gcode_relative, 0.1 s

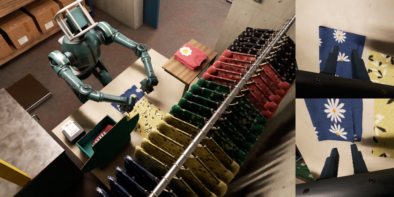R 507 -86 69, -45 -4 -89, 89 7 -46, 25. L 507 147 69, -45 -3 -89, 88 -14 -45, 25. Base. Camera 1166 -603 1501, -34 42 -84, 75 66 3

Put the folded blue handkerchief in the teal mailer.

T1 G91 G1 X-0.1 Y0.9 Z4.0 A0.4 B-1.4 C0.8 S24.6
T2 G91 G1 X-1.4 Y-0.6 Z3.7 A-0.3 B-1.4 C-1.0 S24.7
